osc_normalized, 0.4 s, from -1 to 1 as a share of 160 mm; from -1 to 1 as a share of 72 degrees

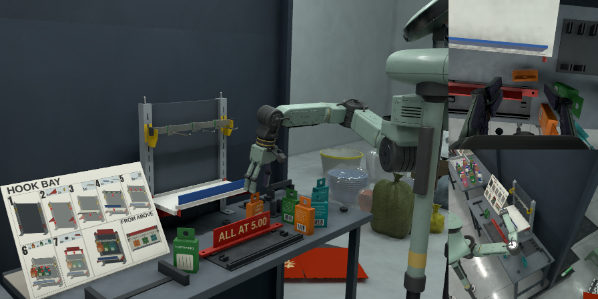R 661 148 154, 18 2 -98, 8 -100 0, 78. Base. Camera -335 1269 575, 71 -68 -19, -69 -72 0

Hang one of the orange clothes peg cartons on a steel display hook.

[-0.015, -0.019, -0.033, 0.000, 0.000, 0.000, -0.30, 0.000, 0.000, 0.000]
